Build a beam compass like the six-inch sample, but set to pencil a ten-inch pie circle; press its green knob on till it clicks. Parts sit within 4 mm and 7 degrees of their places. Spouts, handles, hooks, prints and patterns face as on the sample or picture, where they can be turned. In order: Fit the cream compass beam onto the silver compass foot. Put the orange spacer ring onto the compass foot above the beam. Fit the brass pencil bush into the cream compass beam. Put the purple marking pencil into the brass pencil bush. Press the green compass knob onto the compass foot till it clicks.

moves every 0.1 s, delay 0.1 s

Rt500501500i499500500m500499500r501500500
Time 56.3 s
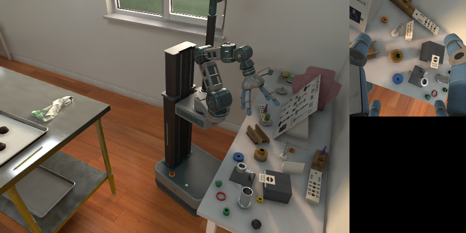C537 R606675509536585462431497428160t500407658i593500658m500593658r407500658e544644587

R505500497502500502500t500512500i488500500m500488500r512500500
R514500492505500505500
R515500491505500505500t500511499i489500499m500489499r511500499
R508500495t500510499i490500499m500490499r510500499
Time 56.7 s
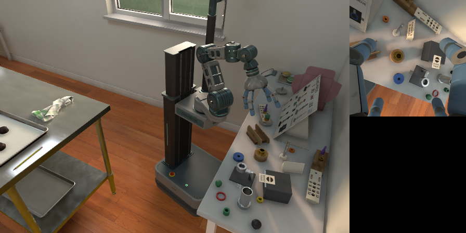C537 R610675507531589467431498428143t500419658i582500658m500581658r418500658e549639582

Rt500512500i489500500m500489500r511500500
R499500501500500500500t500513500i488500500m500488500r512500500
Rt500512500i488500500m500488500r512500500
R500500500t500505500i490500500m500490500r510500500
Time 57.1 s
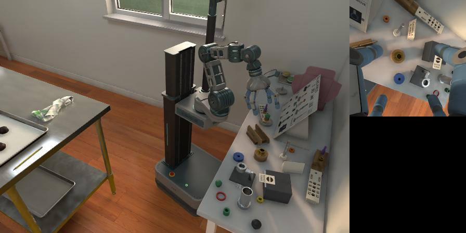C537 R610675506531590468431498428115t500434657i568500658m500568658r432500658e550639582

Rt500504500i495500500m500495500r505500500
hold
Rt500510500i487500500m500487500r513500500 B505500506
Rt500505500i491500500m500491500r509500500 B519500520
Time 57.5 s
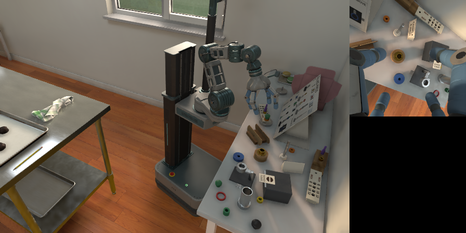C537 R611674506531589468431498428103t500440657i561500658m500562658r438500658e551639582

R502501499t500511499i481500498m500481498r519500498 B534501538
Rt500495500i505500500m500505500r495500500 B543502550
R502500500 B543502550
B535501538
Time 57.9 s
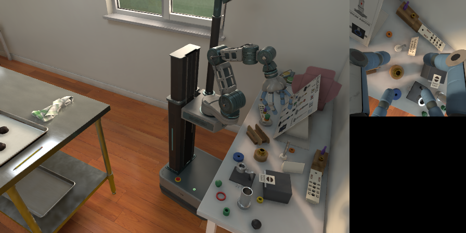C537 R637675506535589472442498419096t500441657i556500658m500556658r444500658e566639572

B520501520
hold
R497499501
Ri501500500m500501500
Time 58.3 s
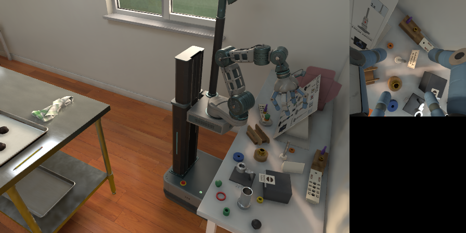C537 R644675506536590473444498417103t500438657i561500658m500561658r439500658e571639570

Rr499500500
R500500500
hold
hold
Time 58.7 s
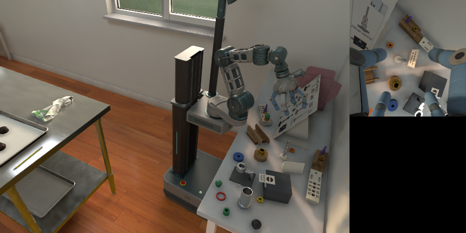C537 R643675506536589473444498417104t500438657i561500658m500561658r439500658e571639570

hold
R501501499500499500500
R505503493499497500500
R512509482497493500500e506492488
R519516471495488500500e508488479
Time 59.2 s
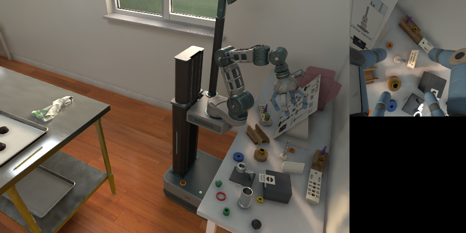C537 R645676504537589474447497415104t500438657i561500658m500561658r439500658e572637567

R523523460492485501500e511486472
R523530451489483502500e515485467
R520538445485481504500e517486463
R514543442482480506500e518489462
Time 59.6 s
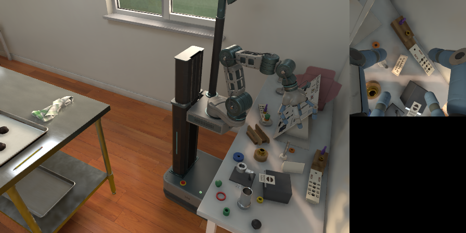C537 R654687486540587472468484406104t500438657i561500658m500561658r439500658e578631553

R507546444481480509500e519493462
R500546449480481511500e518496465
R495543456481483511500e516499469
R492535466484486511500e513501475
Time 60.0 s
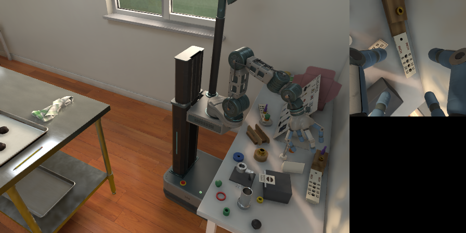C537 R656704465538584462496461408104t500438657i561500658m500561658r439500658e585629541

R493525477488490509500
R495514488493494505500
R498505496
hold
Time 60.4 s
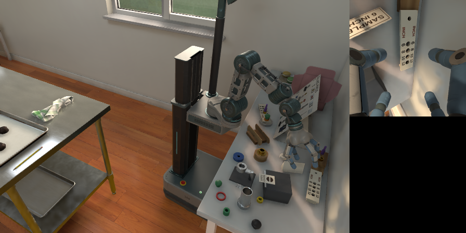C537 R653715454534582454516447417104t500438657i561500658m500561658r439500658e589629533

hold
R500499500500500501500t500499500i502500500m500502500r499500500
R501493499501500502500t500492500i508500500m500508500r492500500
R503486498503500503500
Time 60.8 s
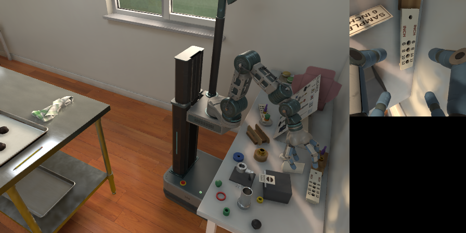C537 R653714454533583454517447417108t500436657i563500658m500563658r437500658e589629532

R506477496507500505500
R511472493509500507500
R519488487511500508500
R525512483512500509500
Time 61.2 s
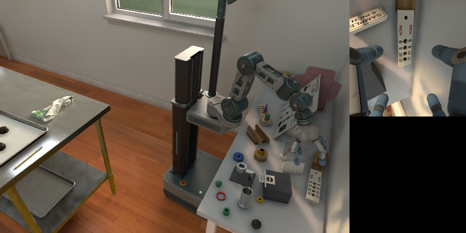C537 R658705451525590465522460411119t500431657i569500658m500569658r431500658e596630527

R523532483512500510500
R517542488512500509500
R511546492512500509500
R508547493512500509500
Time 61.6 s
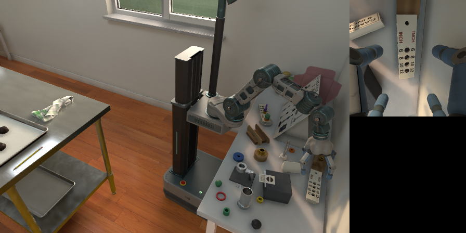C537 R664719446514597481526478406119t500431657i569500658m500569658r431500658e609638514

R507544495511500508500
R505538496509500507500
R503528497506500505500
R502519498504500504500
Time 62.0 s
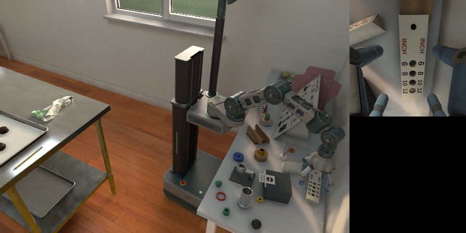C537 R667739444501600498527498404119t500431657i569500658m500569658r431500658e623654500

R501509500
R501502500501499500500
hold
hold
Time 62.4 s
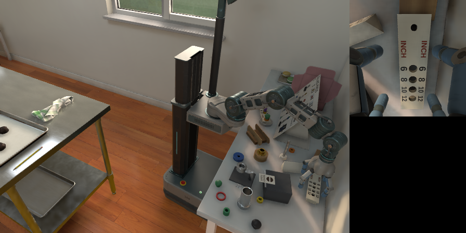C537 R667741444500600500528500404119t500431657i569500658m500569658r431500658e624657499

R501502500
R503504499
R503506499
R501506499
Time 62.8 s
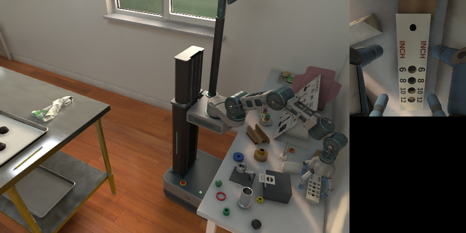C537 R668742444500600500528500404119t500431657i569500658m500569658r431500658e625658498

R500506500
R500506500
hold
hold
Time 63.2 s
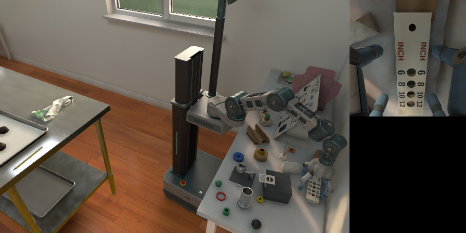C537 R668745444500600500528500404119t500431657i569500658m500569658r431500658e625659498

Rt500505500i496500500m500496500r504500500
hold
Rt500505500i496500500m500496500r504500500
Rt500505500i496500500m500496500r504500500
Rt500505500i496500500m500496500r504500500
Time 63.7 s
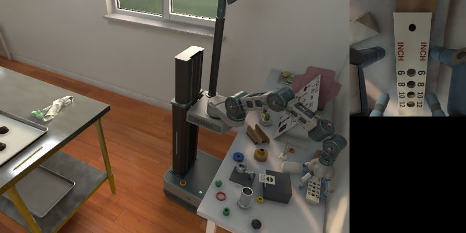C537 R668744444500600500528500404109t500436657i565500658m500565658r435500658e625659498

Rt500505500i496500500m500496500r504500500
Rt500505500i496500500m500496500r504500500
Rt500505500i495500500m500495500r505500500
Rt500505500r505500500
Rt500505500i495500500m500495500r505500500
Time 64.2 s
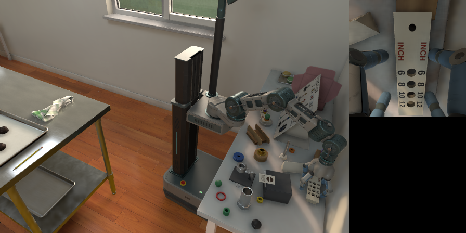C537 R668744444500600500528500404097t500444657i559500658m500559658r441500658e625659498

Rt500505500i495500500m500495500r505500500
Rt500505500i495500500m500495500r505500500
Rt500505500i495500500m500495500r505500500
Rt500505500i495500500m500495500r505500500
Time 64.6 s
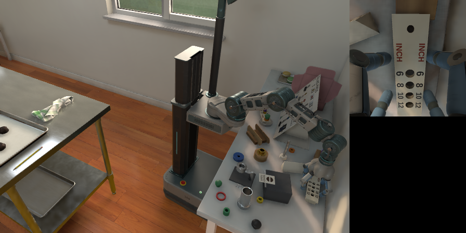C537 R668744444500600500528500404085t500450657i554500658m500554658r446500658e625659498

Rt500505500i495500500m500495500r505500500
Rt500505500i495500500m500495500r505500500
Rt500500499i499500500m500495500r505500500
Rt500499500m500499500r506500500
Rt500501500i498500500m500498500r501500500
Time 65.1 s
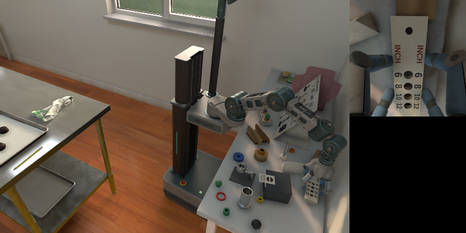C537 R668744444500600500528500404075t500454657i550500658m500549658r453500658e625659498

Rt500509498i487500497m500488497r511500497
Rt500516496i476500494m500477494r522500494
Rt500520494i469500491m500469490r530500490
Ri471500491m500471491
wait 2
R500493500
R499485500
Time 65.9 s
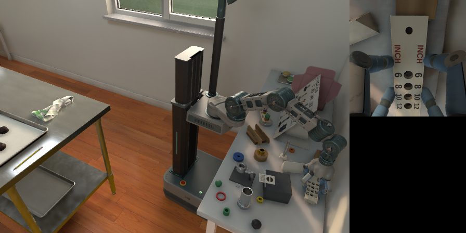C537 R668744444500600500528500404071t500456656i548500657m500547657r455500657e625658498

R499478501
R498476501
R499484501
R499494500
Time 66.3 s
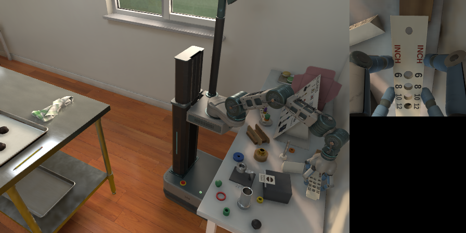C537 R667735444500600500528500404071t500456656i548500657m500547657r455500657e624655499

R500499500
hold
R500499501
R498494505499500500500
R495488511498499499500
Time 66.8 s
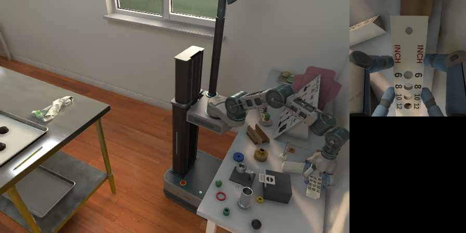C537 R667735444500600500528500404071t500456656i548500657m500547657r455500657e623654500

R490478520496499498500
R487470528494499497500
R486465536492499495500e465460540
R485465540491499493500
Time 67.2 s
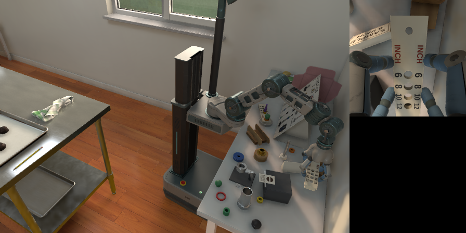C537 R663725454504600492529492405071t500456656i548500657m500547657r455500657e613639514

R483468542491498491500
R484470544492498489500
R485472546493498488500
R485474546495498488500
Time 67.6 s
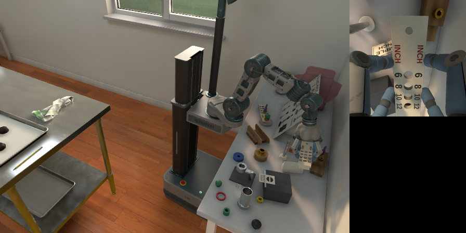C537 R658711472519596479529474408071t500456656i548500657m500547657r456500657e591629535

R486476548495498488500
R487478550495499487500
R489481551495499488500
R491484551496499490500
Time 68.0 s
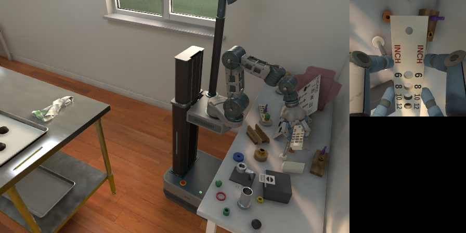C537 R652701492537588470524460412071t500456656i548500657m500547657r455500657e567634554

R495487552498500494500
R498488554500501498500i472501491m499471491r527501491
R501491554503501501500i472501491m499471491r527501491
R503494555506501503500i472501491m499471491r527501491
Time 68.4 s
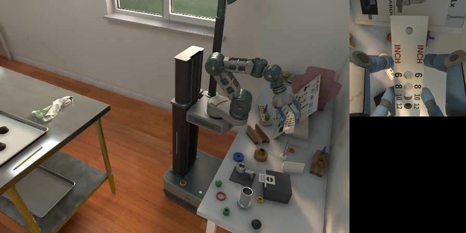C537 R651695514544583467520455413071t500456656i548500657m500547657r455500657e555648557

R503496555507502504500i472501491m499471491r527501491
R505497556508502504500i472501491m499471491r527501491
R507499556510501503500i472501491m499471491r527501491
R508500554511501502500i472502491m499472491r527502491
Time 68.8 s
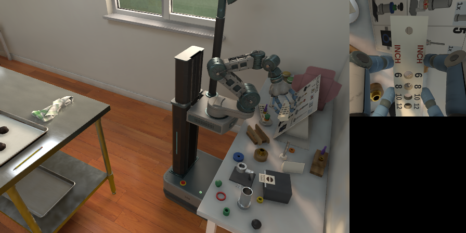C537 R653694537541588475520465409071t500456656i548500657m500547657r455500657e560652562

R508502554512501500500i472502491m499472491r527502491
R509503555512500498500i472502491m499471491r527502491e510503481
R509504553512500498500i472502491m499471491r527502491
R510504552511501498500i472502491m499471491r527502491
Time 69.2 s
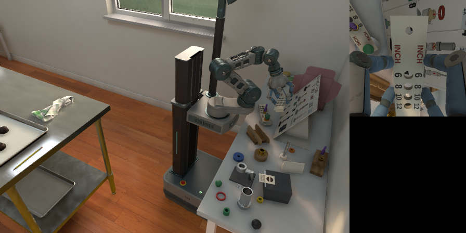C537 R657696560542590489518480404071t500456656i548500657m500547657r455500657e565653556

R510505554510501498500i472502491m499471491r527502491
R510506554509501498500i472502491m499471491r527502491
R511508552507502500500i472502491m499471491r527502491
R513509552506502502500i472502492m499471491r527502491
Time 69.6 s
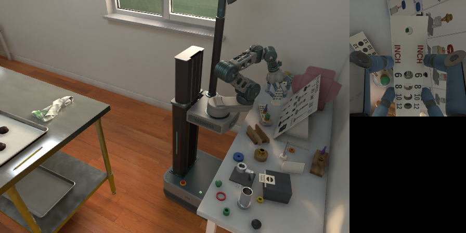C537 R662698583544590500515492402071t500456656i548500657m500547657r455500657e574649552

R514510553505503503500i472502492m499471491r527502491
R514511552505503503500i472502491m498471491r527502491
R514513552506502503500t500517495i472502491m498471491r527502491
R514514551507502504500i472502491m498471491r527502491
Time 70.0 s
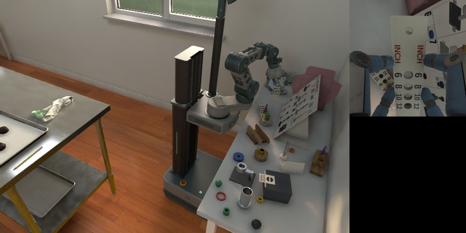C537 R668703602541591503511498401071t500456656i548500657m500547657r455500657e584640558

R515516549508502504500i472502492m498471491r527502491
R515517549509502503500i472502492m498471491r527502491
R515519548509502503500i472502492m498471491r527502491
R515520548509502504500i472502492m498471491r527502491
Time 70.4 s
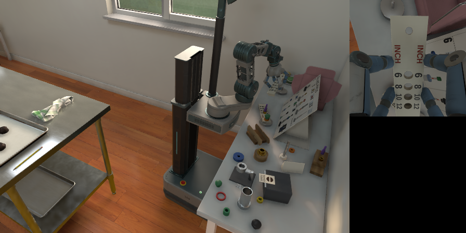C537 R675711626536593512507511401071t500456656i548500657m500547657r455500657e600630576

R516521547505503507500i472502492m498471491r527502491
R516522546501504511500i472502492m498471491r527502491
R516524544496504514500i472502492m498471491r527502491
R516524541493503515500i472502492m498471491r527502491
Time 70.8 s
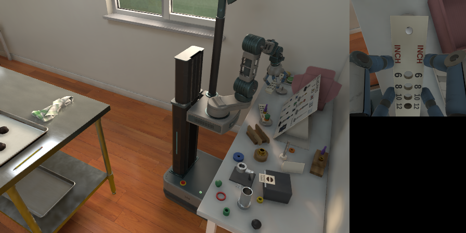C537 R680719644527595516501516401071t500456656i548500657m500547657r455500657e613628590

R515523536492503514500i472502492m498471491r527502491
R513522531492503513500i472502492m498471491r527502491
R510517523494503510500i472502492m498471491r527502491
R506512515496502506500i472502492m498471491r527502491
